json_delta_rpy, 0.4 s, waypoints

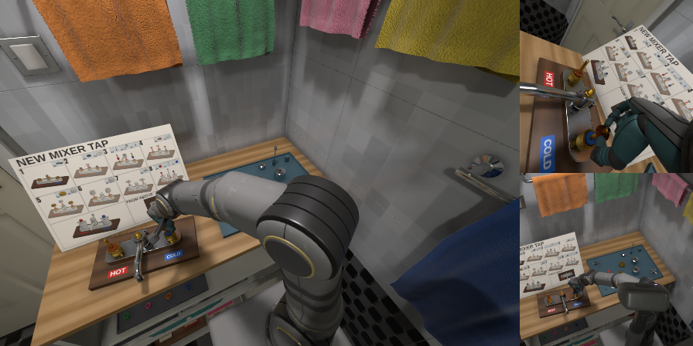R 427 222 95, 0 0 -100, 85 52 0, 10, tips 15 22 91, 15 53 91, 5 37 54. Base. Camera 13 122 624, 65 -32 -69, -45 -90 0

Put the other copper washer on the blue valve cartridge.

{"arm": {"position": {"x": 0.5, "y": 0.2, "z": -1.4}, "grip": 0.00, "thumb": {"thumb_x": 0.5, "thumb_y": 3.2, "thumb_z": -1.6}, "index": {"index_x": 0.3, "index_y": -3.3, "index_z": -1.5}, "middle": {"middle_x": 0.0, "middle_y": 0.0, "middle_z": -0.1}}, "base": {"forward": 0.1, "left": -0.2, "turn_left": 0.0}}
